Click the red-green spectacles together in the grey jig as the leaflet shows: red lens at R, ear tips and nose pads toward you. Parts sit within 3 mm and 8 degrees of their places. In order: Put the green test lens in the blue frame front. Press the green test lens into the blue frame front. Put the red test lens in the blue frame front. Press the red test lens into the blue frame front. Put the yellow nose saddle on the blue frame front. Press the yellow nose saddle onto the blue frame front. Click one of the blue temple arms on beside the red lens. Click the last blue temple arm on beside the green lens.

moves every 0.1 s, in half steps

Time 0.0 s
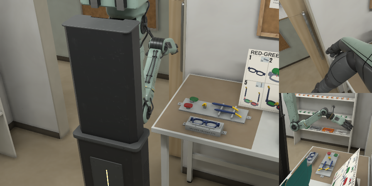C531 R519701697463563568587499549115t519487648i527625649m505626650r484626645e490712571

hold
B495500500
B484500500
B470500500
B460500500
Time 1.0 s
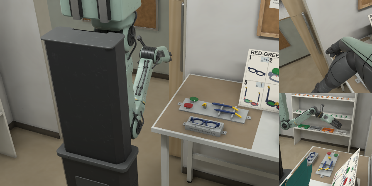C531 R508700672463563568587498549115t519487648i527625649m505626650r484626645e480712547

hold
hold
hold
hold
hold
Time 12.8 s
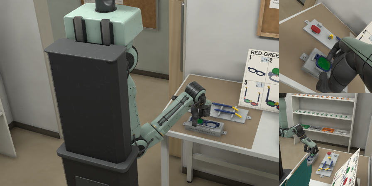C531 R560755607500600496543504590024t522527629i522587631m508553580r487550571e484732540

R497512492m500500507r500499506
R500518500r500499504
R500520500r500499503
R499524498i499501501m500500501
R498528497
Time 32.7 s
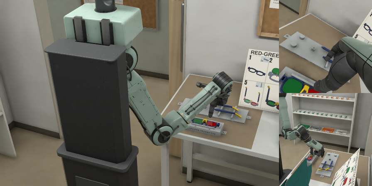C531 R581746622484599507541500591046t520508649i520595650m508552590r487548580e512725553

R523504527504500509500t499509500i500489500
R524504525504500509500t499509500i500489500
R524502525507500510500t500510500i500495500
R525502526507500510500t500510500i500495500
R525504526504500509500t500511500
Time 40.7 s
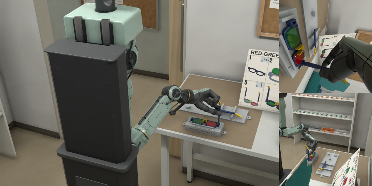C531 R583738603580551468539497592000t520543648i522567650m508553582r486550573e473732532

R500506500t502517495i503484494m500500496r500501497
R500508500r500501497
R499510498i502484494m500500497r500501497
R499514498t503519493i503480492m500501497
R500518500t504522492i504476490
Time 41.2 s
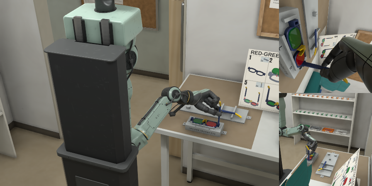C531 R583739603580550468539496592000t518544648i523567650m508553577r486551568e473732532

R500520500t505526489i504473487
R499522498t508529488i506469485r500500499
Rt510532486i507466483
R500518497t511533485i507465481
hold
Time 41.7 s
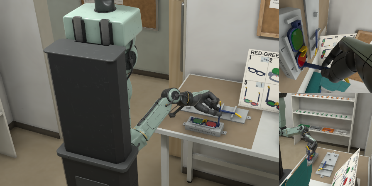C531 R583740603580550468539496592000t515545647i522567650m508554576r486551567e472732531

hold
R500512497
R500508497
R500502497t512533485i507465482
R499496498
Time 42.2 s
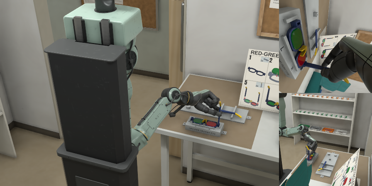C531 R583740603580551468539496592000t517545648i522567650m508554576r486551567e473732532

hold
R500500500
hold
hold
R500502500t505518494i503482493
R500504500t499500500i500499500
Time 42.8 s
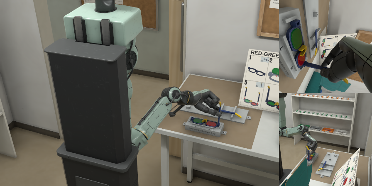C531 R583739603580551468539497592000t517545648i522567650m508554576r486551567e473732532

Rt500499500i500501500
hold
Rt501500499i500500499
R497500502t502500500i500501500
R483490508t501496500i499505500m500500501r500500501
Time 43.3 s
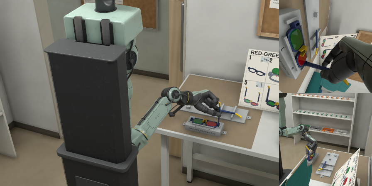C531 R582740604580551467539497592001t517542648i522570650m508554576r486551567e473732532

R471478517501500502500t502491500i498509499m500501504r500498506
R468474540504500512500t502491500i498509499m500500506r500499506
R475476559507502522500i499506500m500499509r500499506
R489480568510502530500t501498501r500499506
R505488569513502533500m500500503r500499506
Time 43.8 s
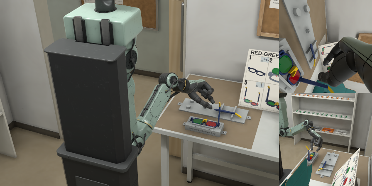C531 R575735615571563470540498592015t519533648i520580650m508553585r486549575e480732541

R515494559514502535500m500500503r500499504
R520496550514500535500
R528498539515500533500
R533502530515500533500m500500502
R538504524515500533500
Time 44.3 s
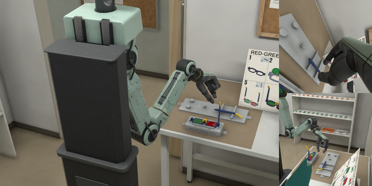C531 R581735630544588480541500591014t519533649i520580650m508553589r486548579e496728557

R543506520515500533500
R545506516514500532500
R545508513516500531500
R547508512517500532500
R547510512517500532500
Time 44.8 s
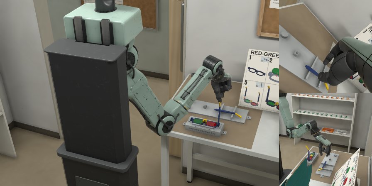C531 R593738635514599493541500591014t519533649i520580650m508553589r486548579e514721564

R544512512516500531500
R539514508516500531500
R534518505516500531500
R527524499516500531500
R521530494516500531500
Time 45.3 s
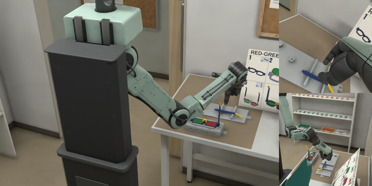C531 R601743637483598507541500591014t519533649i520580650m508553589r486548579e529713564

R514534492516500531500
R507532490513500527500
R502530489511502522500
R499526488509502518500
R497524490508500517500
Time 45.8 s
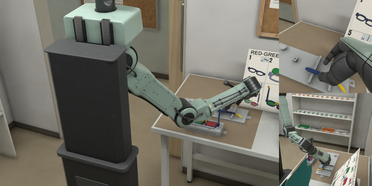C531 R601751635462591517541500591014t519533649i520580650m508553589r486548579e536709561

R500522490507500512500
R500520493506500511500
R499510496503500508500
hold
hold
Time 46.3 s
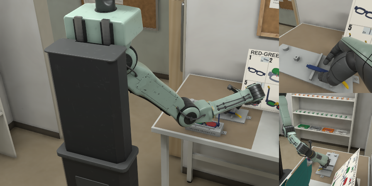C531 R600754633454586521541500591014t519533649i520580650m508553589r486548579e538708560

hold
R500510500t500503500i500499500
R501522502t500506500i500496500
R501520502
R500510500t500505500i500496500
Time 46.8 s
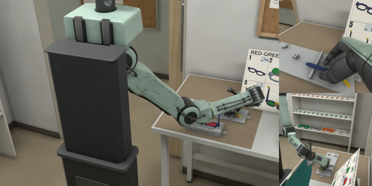C531 R601758633454586521541500591007t519538649i521576650m508553589r486548579e539708560

Rt500505500i500496500
Rt500505500i500496500
R500500500t500505500i501495500
Rt500505500i501495500
Rt500505500i501495500
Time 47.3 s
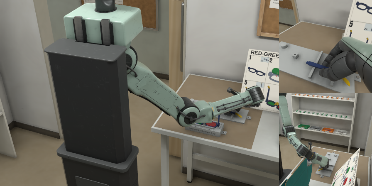C531 R601758633454586521541500591000t520544649i522571651m508553590r486548579e539708560

Rt500503499i500497499
Rt501507497i501494497m500500497r500500497
R500490500499500498500t501508497i501493497m500499496r500500496
R500470500t501509497i501492498
R494452499498500494500m500500496r500500497
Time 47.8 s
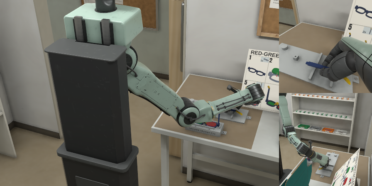C531 R601755633455587520541500591000t520545649i521570650m508552586r486548576e538708560

R482446496496500488500t501508498m500500496r500500497
R472448493492500483500m500500496r500501497
R467456493487500477500m500500496r500501497
R461468492485500471500
R457480490486500468500m500500496r500501497
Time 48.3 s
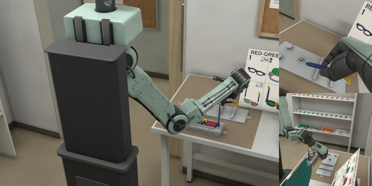C531 R593742631477597512542499591000t519545649i521570650m508552580r486550571e527716559

R456484491486500468500
R456486491485500471500
R457490490485500471500m500501498r500501498
R457490490484500469500
R458490492486500468500
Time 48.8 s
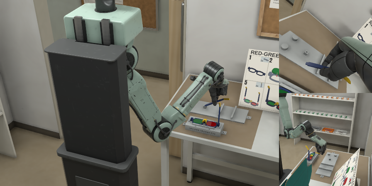C531 R583739627507600499543498590000t519545649i521570650m509553576r486551568e510724557

R458490492486500468500
R457490490484500469500
R457490490484500469500
R457492490486500468500
R457492490486500468500
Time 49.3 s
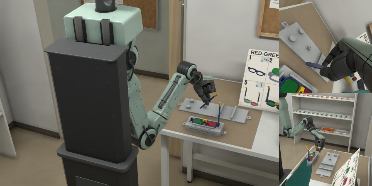C531 R572736624537592485542497591000t519545649i521570650m509553576r486551568e494730553

R459492489484500469500
R459494489484500469500
R460494490486502468500
R458494492485502467500
R459494489485500467500
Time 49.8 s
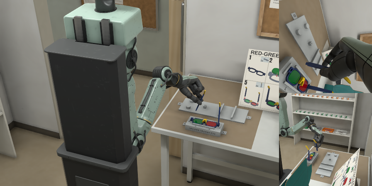C531 R562733620563573473542497591000t519545649i521570650m509553576r486551568e481732543

R459496489486500468500
R462498489485500471500
R464510489487500473500
R471526492489502476500
R484532495493500485500
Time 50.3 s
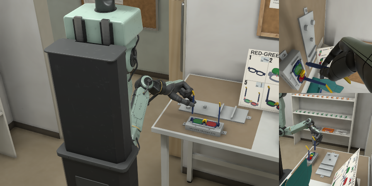C531 R553735617579550466542496591000t519545649i521570650m509553576r486551568e475732531

R493532498
R499522498
hold
hold
hold
R500502497502498499500
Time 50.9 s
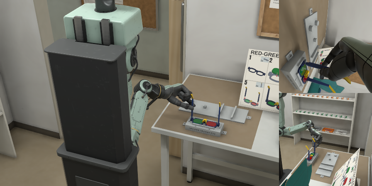C531 R553738617580550466541496591000t519545649i521570650m509553576r486551568e474732529

R499504496503496498500
R498502494503494498500
R498502494
R499502496502498499500
hold
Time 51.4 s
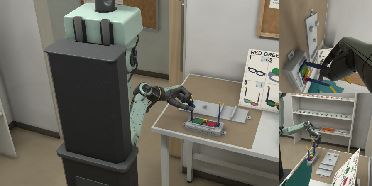C531 R552739616582549470538493592000t519545649i521570650m509553576r486551568e473732524

hold
R500502500
R500502500501498502500
R500506500
R500508500
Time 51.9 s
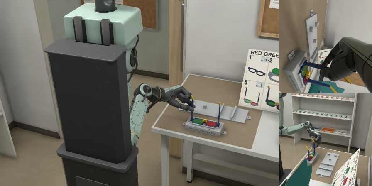C531 R553739616582550471537493593000t519545649i521570650m509553576r486551568e473732524

hold
Rt503507498m500501500r500501500
hold
hold
R500500500
R500494500
